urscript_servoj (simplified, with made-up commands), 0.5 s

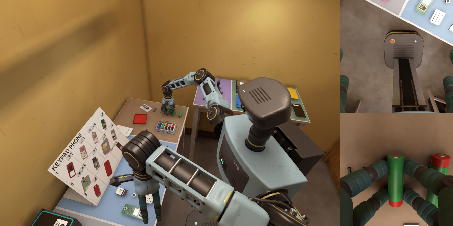R joints 32 104 -78 68 -57 55 -19, 224 -710 16, 0 0 -100, -91 42 0, 13, tips 19 -15 131, 19 14 131, -19 14 131, -19 -16 131. L joints 148 19 -123 83 -36 92 -42, 440 85 394, 0 0 -100, 0 -100 0, 112, tips 19 66 131, 19 -66 131, -19 -66 131, -19 66 131. Torso joints 733. Base. Camera 432 364 965, -15 -73 -66, -98 20 0
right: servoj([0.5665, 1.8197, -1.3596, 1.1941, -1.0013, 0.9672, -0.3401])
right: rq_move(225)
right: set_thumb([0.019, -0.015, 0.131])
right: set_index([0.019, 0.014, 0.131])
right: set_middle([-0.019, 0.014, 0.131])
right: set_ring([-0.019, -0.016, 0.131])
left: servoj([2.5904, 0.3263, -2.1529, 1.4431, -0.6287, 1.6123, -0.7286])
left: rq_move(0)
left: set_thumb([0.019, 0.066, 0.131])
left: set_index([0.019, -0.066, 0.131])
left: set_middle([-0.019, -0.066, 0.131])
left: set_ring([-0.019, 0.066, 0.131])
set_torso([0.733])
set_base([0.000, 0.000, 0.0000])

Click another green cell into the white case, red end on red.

right: servoj([0.5874, 1.9225, -1.2811, 1.3733, -1.1129, 1.0439, -0.7031])
right: rq_move(255)
right: set_thumb([0.019, -0.006, 0.128])
right: set_index([0.019, 0.000, 0.126])
right: set_middle([-0.019, 0.001, 0.126])
right: set_ring([-0.019, -0.003, 0.126])
